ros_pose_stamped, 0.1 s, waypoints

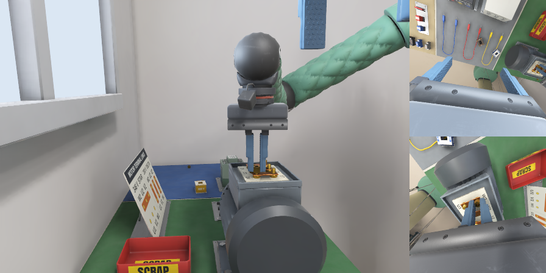R 700 -9 233, 0 0 -100, 97 -24 0, 12. L 734 350 432, 0 0 -100, 0 -100 0, 110. Base. Camera 861 558 389, -10 -98 -16, -99 11 -3
right_pose: {position: {x: 0.7002, y: -0.0092, z: 0.2330}, orientation: {x: 0.788, y: 0.616, z: 0.000, w: 0.001}}
right_gripper: {position: 0.0121}
left_pose: {position: {x: 0.7339, y: 0.3499, z: 0.4317}, orientation: {x: 1.000, y: 0.000, z: -0.001, w: 0.001}}
left_gripper: {position: 0.1100}
base: {forward: 0.0000, left: 0.0000, turn_left: 0.000}

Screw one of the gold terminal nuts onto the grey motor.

right_pose: {position: {x: 0.7005, y: -0.0083, z: 0.2311}, orientation: {x: 0.958, y: 0.288, z: 0.000, w: 0.000}}
right_gripper: {position: 0.0004}
left_pose: {position: {x: 0.7343, y: 0.3503, z: 0.4314}, orientation: {x: 1.000, y: 0.000, z: -0.001, w: 0.000}}
base: {forward: 0.0002, left: -0.0001, turn_left: 0.000}
